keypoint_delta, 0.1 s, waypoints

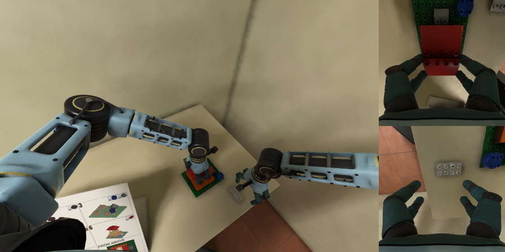R 239 636 220, 0 100 0, -45 0 89, 76, tips 19 -46 131, 19 46 131, -19 47 131, -19 -46 131. L 29 617 281, 0 100 0, 52 0 -85, 58, tips 19 36 131, 19 -38 131, -19 -38 131, -19 37 131. Base. Head 14 49. Camera 707, 0 75 66, 100 0 0

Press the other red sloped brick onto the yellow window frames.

R500500500497500505501500497t500499500i500500500m500500500r500499500 L500504500493500512507500487t500486498i500521496m500521496r500480496 B500500500 E496500
